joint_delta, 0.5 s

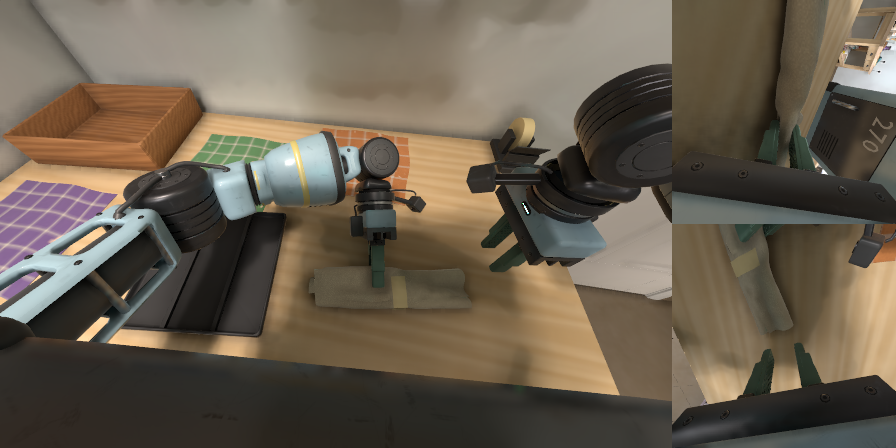R joints 123 55 -82 130 97 -96 -17, 397 -218 112, 0 0 -100, 100 5 0, 30. L joints 104 2 -86 68 125 -102 -13, 378 -52 25, -81 -10 -58, -58 -7 81, 15. Torso joints 341. Base. Head 5 55. Camera 207 6 430, 57 5 -82, 9 -100 0

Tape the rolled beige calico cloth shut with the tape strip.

R500481499468495493507500 L508508498538484518517512 B500500500
